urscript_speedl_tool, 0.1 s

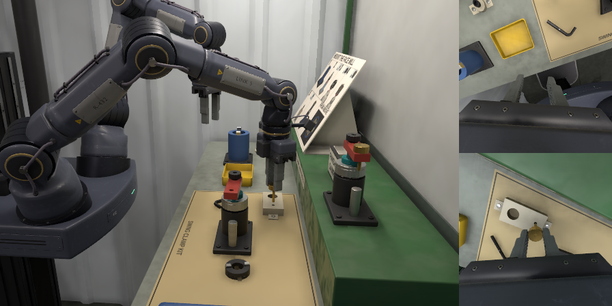R 111 363 864, 0 100 0, 41 0 -91, 26. L -54 236 1042, -1 100 0, -50 0 -87, 43. Base. Camera 442, 0 31 95, 100 0 0

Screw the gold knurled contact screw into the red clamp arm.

speedl(in_tool([-0.027, 0.013, -0.190, 0.00, 0.00, -0.35]), a=5) # right
rq_move(255) # right
speedl(in_tool([0.000, 0.000, 0.000, 0.00, 0.00, 0.00]), a=5) # left
rq_move(156) # left
set_base([0.000, 0.000, 0.00])
